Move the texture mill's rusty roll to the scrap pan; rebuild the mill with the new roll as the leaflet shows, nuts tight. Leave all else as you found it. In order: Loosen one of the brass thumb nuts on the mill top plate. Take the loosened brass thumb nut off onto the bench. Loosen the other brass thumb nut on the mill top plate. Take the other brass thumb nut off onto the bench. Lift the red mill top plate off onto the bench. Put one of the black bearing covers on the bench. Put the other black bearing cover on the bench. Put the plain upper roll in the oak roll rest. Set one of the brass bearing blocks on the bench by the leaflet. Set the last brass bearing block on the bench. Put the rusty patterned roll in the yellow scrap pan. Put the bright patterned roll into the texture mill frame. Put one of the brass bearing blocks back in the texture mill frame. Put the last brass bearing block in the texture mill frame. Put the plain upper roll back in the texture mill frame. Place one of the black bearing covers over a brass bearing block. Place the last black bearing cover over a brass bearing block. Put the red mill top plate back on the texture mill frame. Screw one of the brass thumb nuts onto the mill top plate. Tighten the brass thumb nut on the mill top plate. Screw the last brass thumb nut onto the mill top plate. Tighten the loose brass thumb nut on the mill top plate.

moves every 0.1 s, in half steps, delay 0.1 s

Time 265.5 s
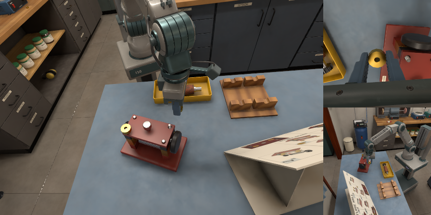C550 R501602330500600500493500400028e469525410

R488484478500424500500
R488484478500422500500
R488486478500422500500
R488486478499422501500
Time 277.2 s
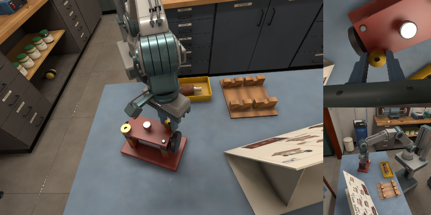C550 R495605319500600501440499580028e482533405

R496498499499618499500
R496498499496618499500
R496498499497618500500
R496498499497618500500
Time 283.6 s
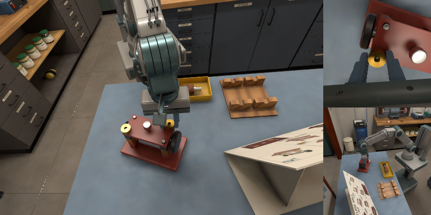C550 R494605319500600500402500520029e478532404

R496496499499618499500
R496496499499618499500
R496496499499618499500
R496496499497618500500
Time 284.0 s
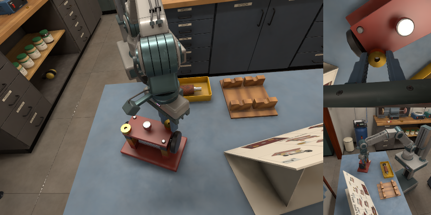C550 R495605319500600501448500586029e483533405

R496496499497618500500
R496496499497616500500
R496496499497616500500
R496496499497618500500
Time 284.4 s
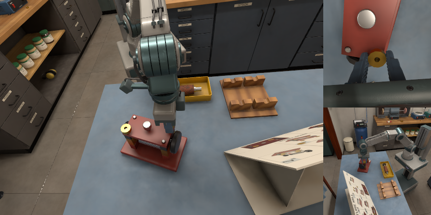C550 R495606319500600501527499596029e488535406

R496496499497612500500
R494496500497572500500
R494496500497530500500
hold
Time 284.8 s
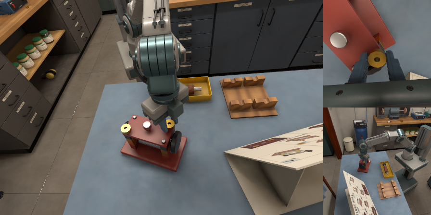C550 R495606319501600500578499562029e490536406

hold
R499500501500500500500
hold
hold
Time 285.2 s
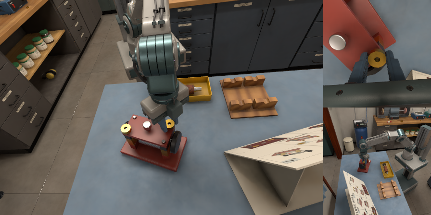C550 R495606319501600500580499561029e491536406

hold
R500500500500500500500
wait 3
R499500501500490500510
R497498500500452503500
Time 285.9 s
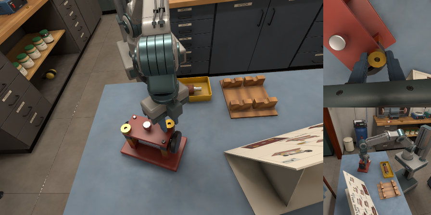C550 R495606319501600500578499562039e490535406

R497496500500410503500
R497496500500386503500
R497498500501382501500
R499500501501382501500
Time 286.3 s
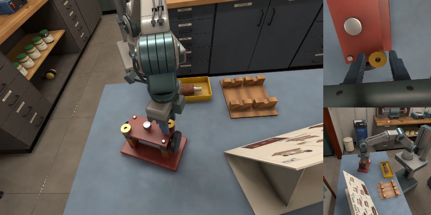C550 R494605319500600500520500598039e486534406

R500500500501382501500
R500500500500382500500
R500500500500382500500
R500500500501384501500
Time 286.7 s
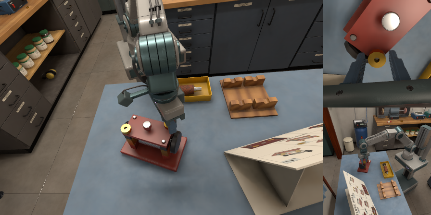C550 R494605319501600500441501581039e481533405

R500500500501384501500
R500500500501382501500
R500500500501382501500
R501500501500382500500
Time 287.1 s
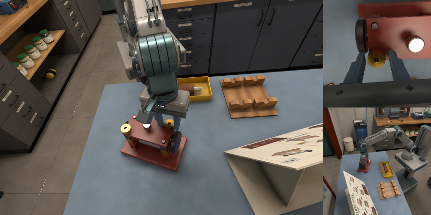C550 R494605319500600500401500512039e477532404

R501502501500382500500
R500500500500382503500
R500498500500382503500
R500500500501384501500
